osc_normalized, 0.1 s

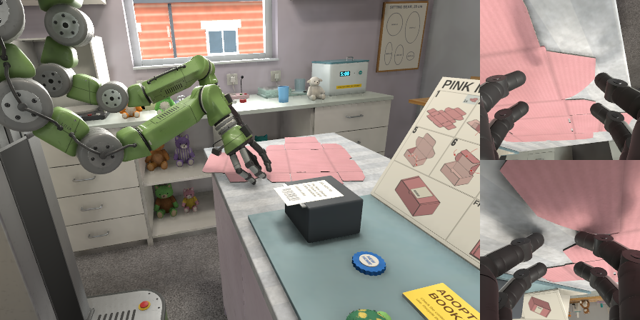R 592 -94 876, 50 -32 -80, 54 84 0, 30, tips 18 -23 147, 18 23 147, -18 23 147, -18 -23 147. L 560 195 919, 39 -17 -90, 41 91 0, 69, tips 18 43 147, 18 -43 147, -18 -43 147, -18 43 147. Base. Camera 441 -850 1208, 12 93 -35, 99 -14 -5

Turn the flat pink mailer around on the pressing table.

[-0.019, 0.018, 0.003, 0.003, 0.003, -0.010, 0.50, 0.000, 0.000, 0.000, 0.000, 0.000, 0.000, 0.000, 0.000, 0.000, 0.000, 0.000, 0.000, 0.000, 0.000, 0.000, 0.000, 0.000, 0.000, -0.10, 0.000, 0.000, 0.000, 0.000, 0.000, 0.000, 0.000, 0.000, 0.000, 0.000, 0.000, 0.000, 0.000, 0.000, 0.000]
